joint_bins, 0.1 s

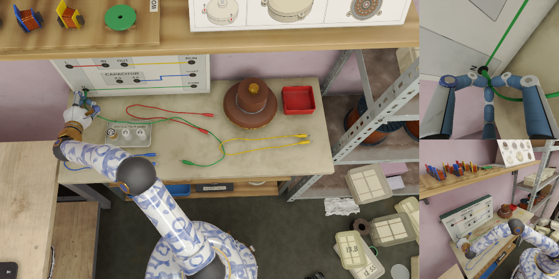R joints -26 49 27 81 73 -57 116, 687 354 54, 91 -9 -41, -41 3 -91, 8, tips 0 -12 133, 10 6 133, -11 6 132. Torso joints 477. Base. Camera 55 -16 1129, 36 -4 -93, -13 -99 -1

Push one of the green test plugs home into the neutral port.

128 128 128 128 128 128 128 1 128 131 127 124 126 125 132 126 126 128 128 128 128
